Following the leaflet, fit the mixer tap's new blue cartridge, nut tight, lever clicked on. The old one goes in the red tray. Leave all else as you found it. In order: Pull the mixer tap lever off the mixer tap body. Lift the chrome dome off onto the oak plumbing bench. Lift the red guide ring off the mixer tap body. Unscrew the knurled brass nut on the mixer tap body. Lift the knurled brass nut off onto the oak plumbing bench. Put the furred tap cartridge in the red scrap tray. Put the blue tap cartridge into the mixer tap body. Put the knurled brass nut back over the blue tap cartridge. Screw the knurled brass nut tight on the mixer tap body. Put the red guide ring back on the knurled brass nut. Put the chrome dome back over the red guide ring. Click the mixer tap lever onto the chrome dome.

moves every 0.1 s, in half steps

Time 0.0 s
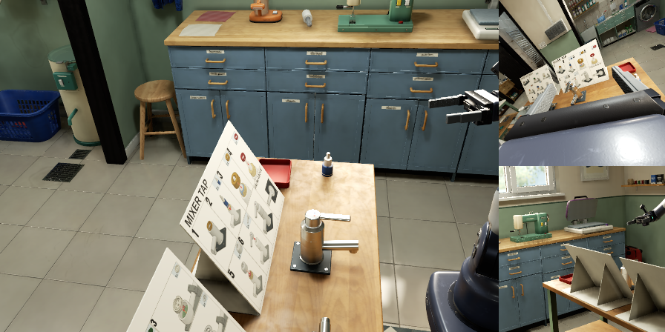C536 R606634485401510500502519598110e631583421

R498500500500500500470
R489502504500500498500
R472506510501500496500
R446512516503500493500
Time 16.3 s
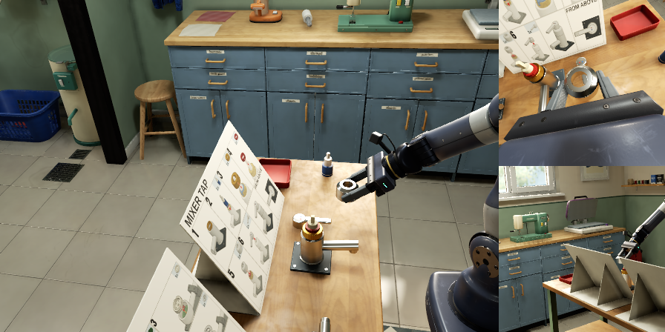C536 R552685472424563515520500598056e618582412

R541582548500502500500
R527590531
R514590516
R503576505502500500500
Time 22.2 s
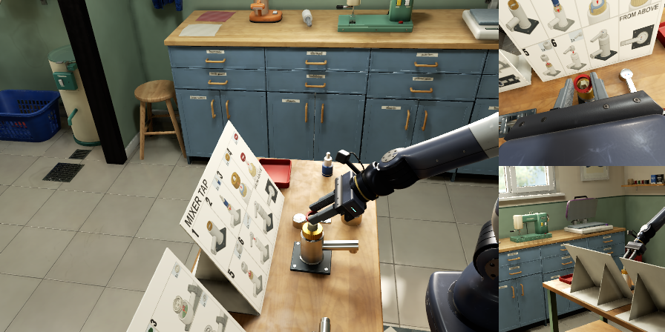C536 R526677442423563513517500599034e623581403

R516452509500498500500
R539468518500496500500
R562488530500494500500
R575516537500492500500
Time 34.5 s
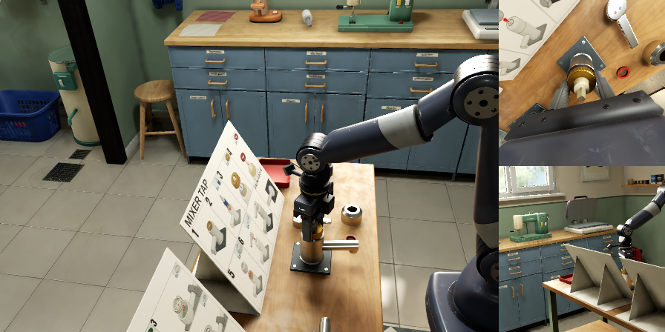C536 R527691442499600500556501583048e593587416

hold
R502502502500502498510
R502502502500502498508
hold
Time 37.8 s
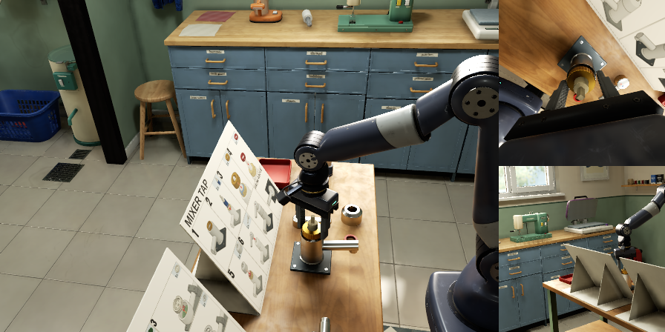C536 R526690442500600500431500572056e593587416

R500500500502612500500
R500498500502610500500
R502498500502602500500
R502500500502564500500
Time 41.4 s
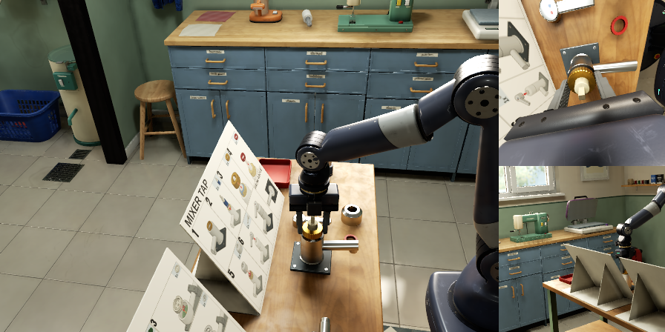C536 R526690442498600501600502495049e594586416

R502502502498388498500
R502502502500388498500
R502502502500394498500
R502502502500436498500
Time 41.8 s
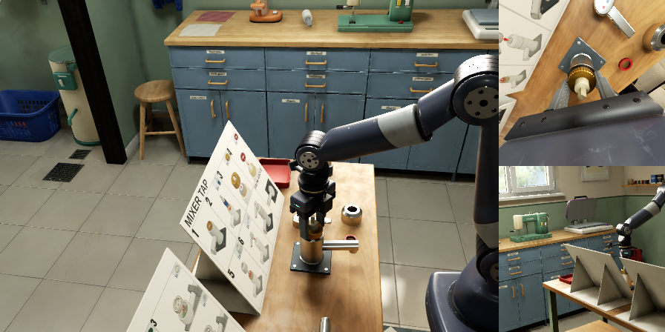C536 R526690442499600500565500576049e593587416

R502502502500474498500
hold
hold
R502502502500500498510
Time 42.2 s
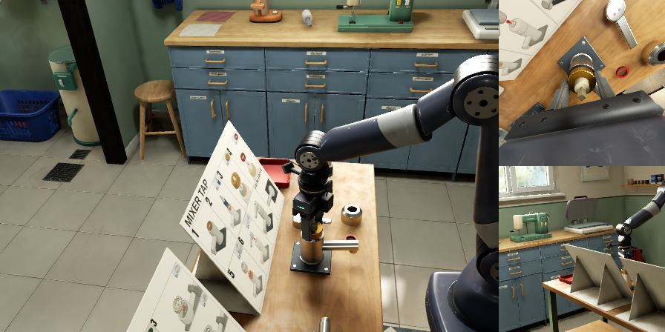C536 R526690442499600500556500583049e593587416

R502502502500500498508
hold
hold
R500500500500508500500
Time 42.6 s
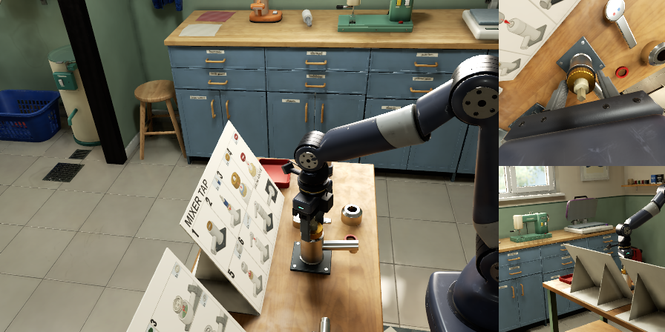C536 R526690442500600500556500583057e593587416

R500500500500546500500
R502500500502588500500
R502498502502606500500
R500498500502608500500
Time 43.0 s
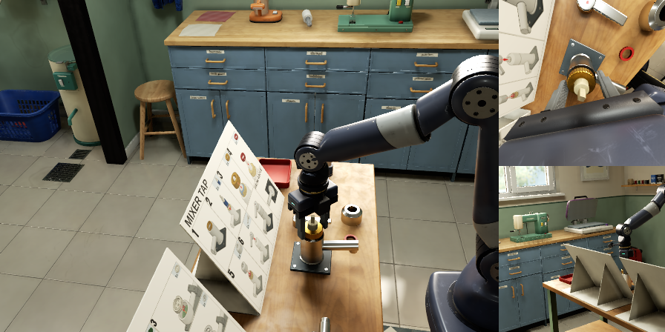C536 R526690442500600500591500542057e593587416

R500498500502612500500
R502500500502612500500
R502500500502610500500
R500500500502612500500
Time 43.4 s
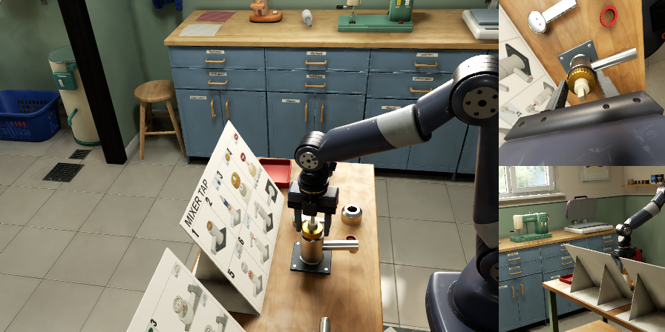C536 R526690442500600500592500461057e593587416

R500500500502612500500
R502500502502612500500
R502498502502612500500
R500498500500610500500
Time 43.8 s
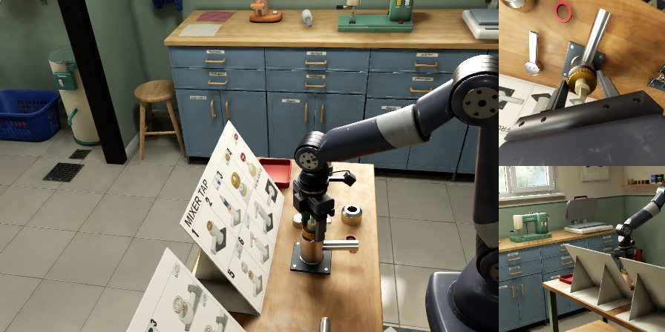C536 R526690442500600500532500405057e593587416

R500500500500610500500
R502500500502610500500
R502500500502610500500
R500498500502612500500
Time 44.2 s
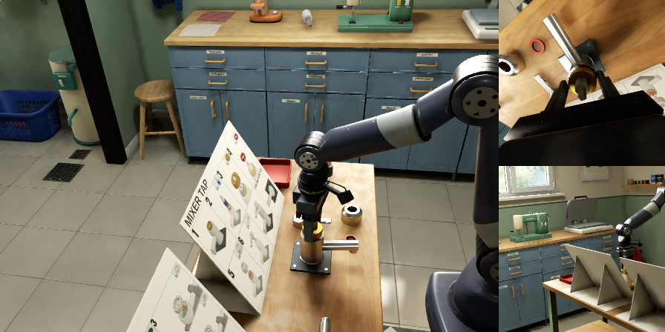C536 R526690442500600500461500408057e593587416

R500500502502610500500
R502500500502610500500
R502500500502612500500
R500498500502610500500
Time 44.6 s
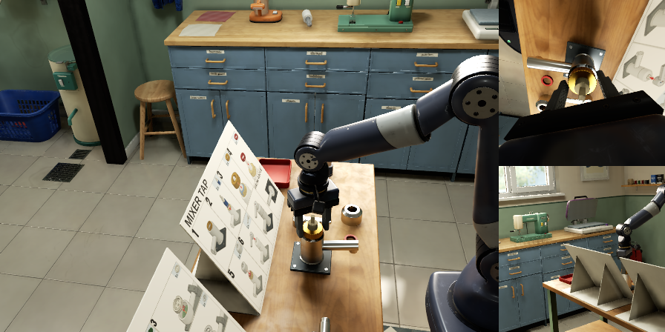C536 R526690442500600500402500478057e593587416

R500498500502608500500
R502500500502610500500
R502500500502612502500
R500500500502610502500
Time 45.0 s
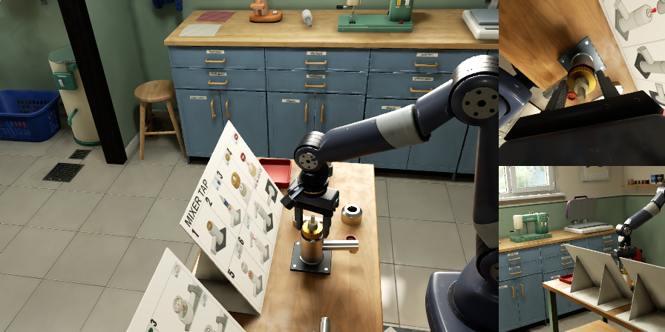C536 R526690442500600500418500557057e593587416

R500498500500610500500
R500498502500612500500
R502500502502610500500
R502500500502602500500
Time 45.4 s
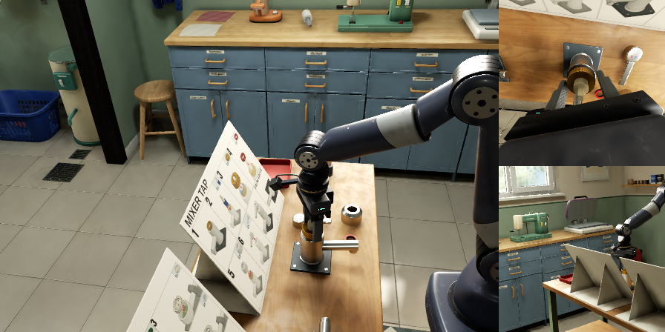C536 R526690442500600500488500599057e593587416

R500498500502562500500
R500498500500524500500
R500500500500504500500
R502500500500500500460
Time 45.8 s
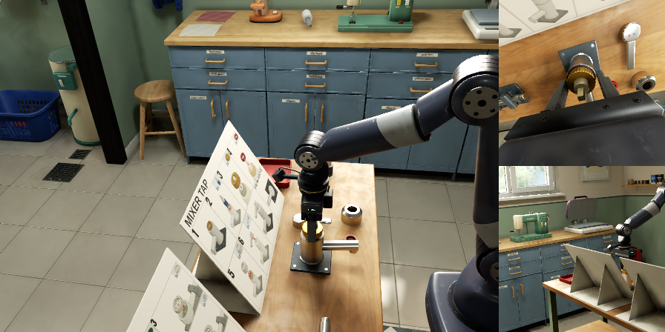C536 R526690442500600500516500599057e593587416

R502500500500498500460
R502500500500500500460
R500500502500500500490
R500500502500492500490
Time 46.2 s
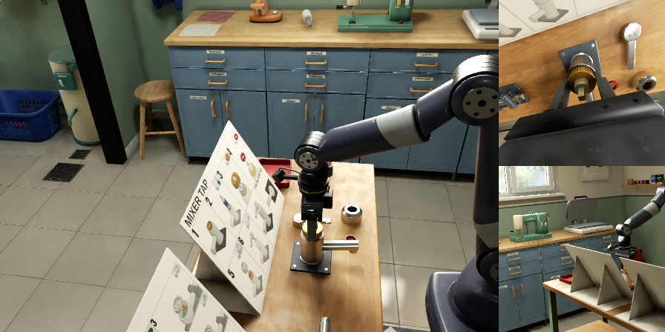C536 R526690442500600500516500599049e593587416

R500500502500454500490
R500500502500412500500
R502500502498394500500
R502500502498388500500
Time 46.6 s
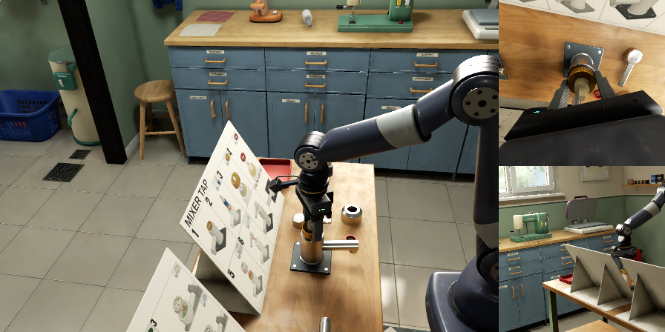C536 R526690442500600501464499593049e593587416

R502500502498386500500
R502500502496386501500
R502500502496388499500
R502500502498388498500
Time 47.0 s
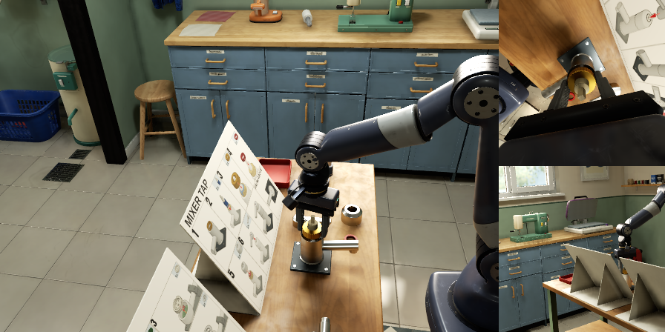C536 R526690442499600501410499544049e593587416

R502500502498388498500
R502500502498386498500
R502500502498390498500
R502500502498388498500
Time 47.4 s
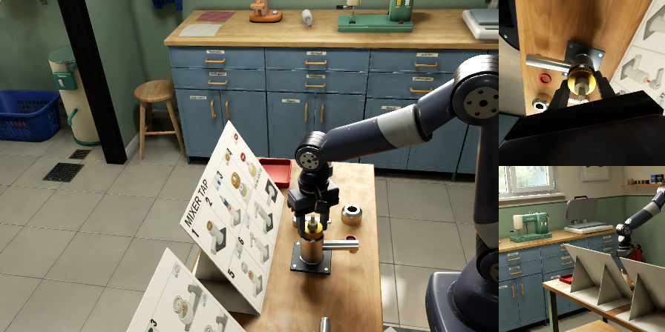C536 R526690442499600500411499454049e593587416

R502500502498388498500
R502500502498388498500
R502500502498386500500
R502500502498386500500
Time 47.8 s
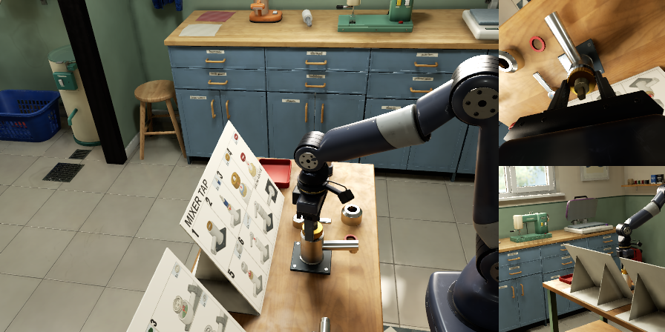C536 R526690442500600500475500403049e593587416

R502500502498388500500
R502500502496388501500
R502500502496390499500
R502500502496390499500
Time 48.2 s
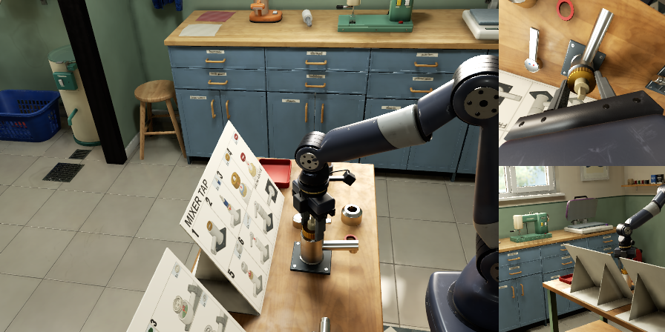C536 R526690442499600501555501416049e593587416

R502500502496388499500
R502500502498388498500
R502500502498390498500
R503502503498386498500
